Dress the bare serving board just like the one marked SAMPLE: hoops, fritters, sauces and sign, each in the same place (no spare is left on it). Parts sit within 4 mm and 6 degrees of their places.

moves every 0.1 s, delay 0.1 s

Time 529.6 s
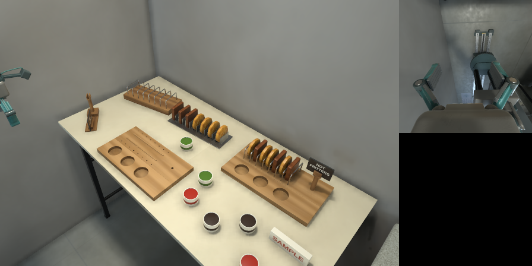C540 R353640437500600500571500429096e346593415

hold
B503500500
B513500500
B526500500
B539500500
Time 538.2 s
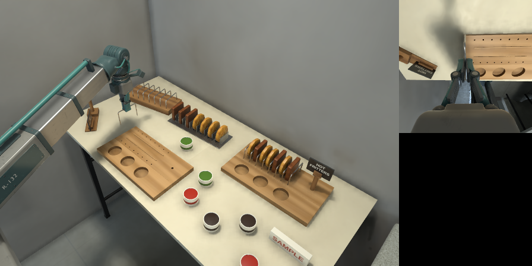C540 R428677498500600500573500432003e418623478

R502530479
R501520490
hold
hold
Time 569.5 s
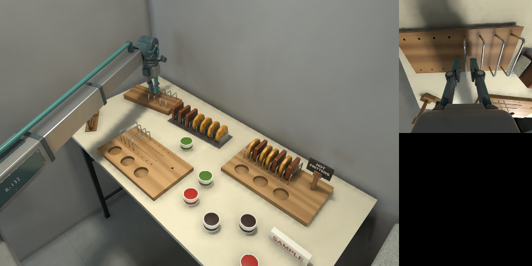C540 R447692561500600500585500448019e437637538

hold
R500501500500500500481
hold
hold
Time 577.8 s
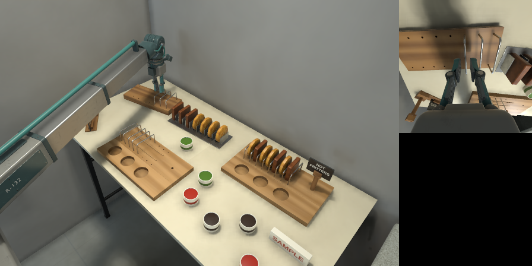C540 R455689556500600500585500448019e444633534

R500513500
R500509500
hold
hold
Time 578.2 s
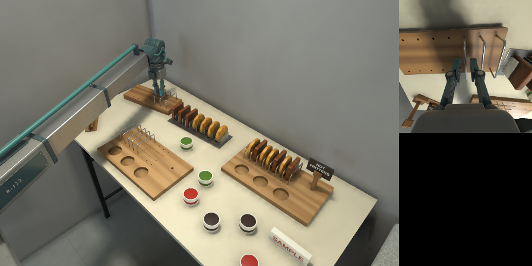C540 R455693556500600500585500448019e444637534

hold
R500501500500500500481
hold
R500500500
hold
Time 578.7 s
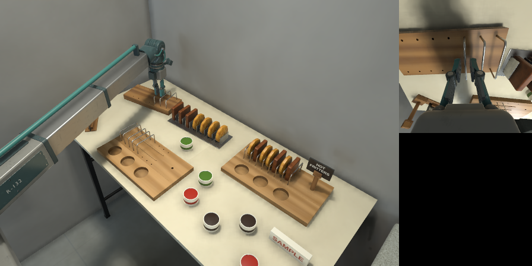C540 R455693556500600500585500448015e444638534

hold
hold
R500493500
R500481500
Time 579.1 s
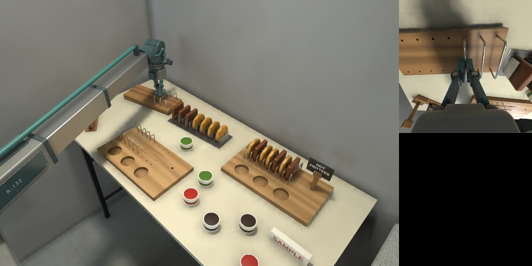C540 R455693556500600500585500448003e444638534

R500464499
R500449496
R500444485
R500449467500502500500
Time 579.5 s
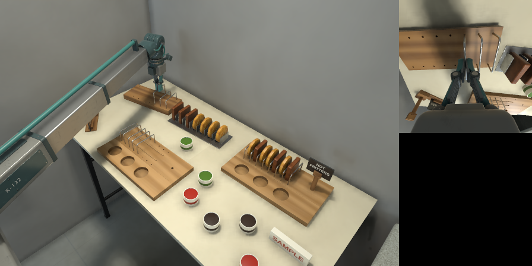C540 R455685556500600500585500448003e444630534

R500462449500503500500
R500478434500505500500
R499489426500505500500
R500497422500506501500
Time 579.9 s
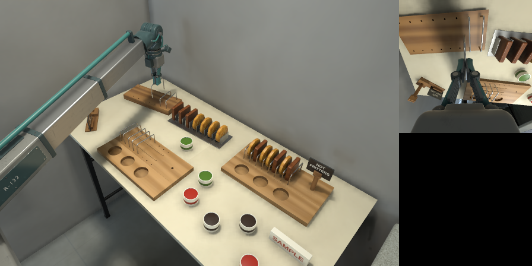C540 R455671544500600500584500446003e443619522

R499499421500506500500
R499500421500506500500
R500500421499506500500
R500500421499505500500
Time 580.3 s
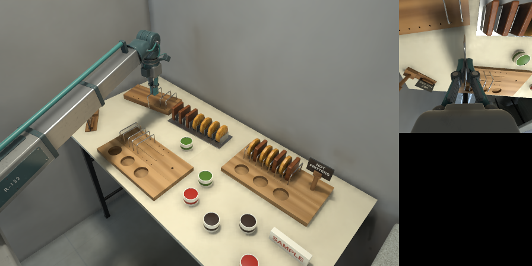C540 R454671520500600501581500441003e442618498

R500500420499505500500
R499500420500505500500
R499500421500506500500
R499501421500506500500
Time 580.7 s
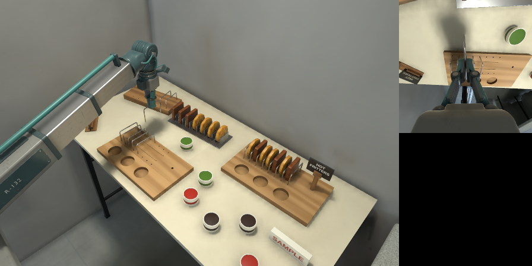C540 R454671496500600500577500436003e441619475

R500512428499505500500
R499530439499504500500
R500545456499503500500
R500549474
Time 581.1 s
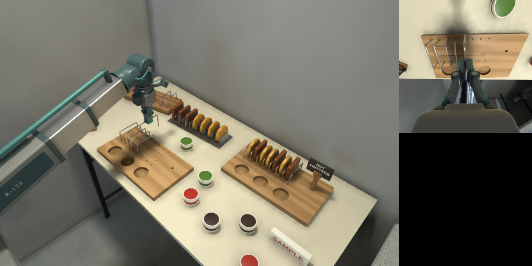C540 R454673473500600500573500432003e439622454

R500540487
R500524495
hold
hold
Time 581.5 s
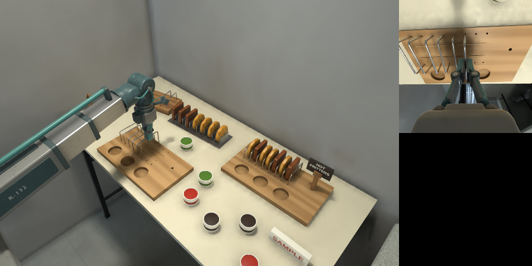C540 R454686467500600500572500431003e438633447

hold
hold
R499504500
R499508500
R499511500
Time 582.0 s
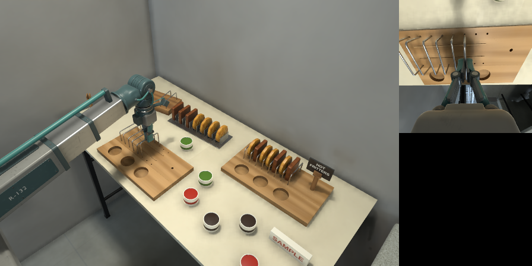C540 R454687467500600500572500431003e438634447

R500511500
R500512500
R500512500
hold
